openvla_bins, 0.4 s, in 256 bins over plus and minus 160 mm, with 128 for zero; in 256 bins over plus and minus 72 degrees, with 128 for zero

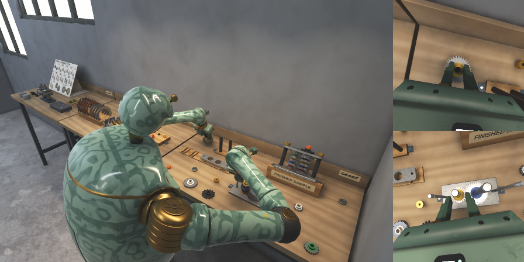R 215 212 1050, 30 54 78, 83 25 -49, 32. L 71 35 1465, 32 56 76, 78 30 -55, 22. Base. Camera 1648, -2 -87 -49

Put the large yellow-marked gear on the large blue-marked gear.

147 134 71 129 140 135 94 140 92 72 128 128 128 2 128 128 128
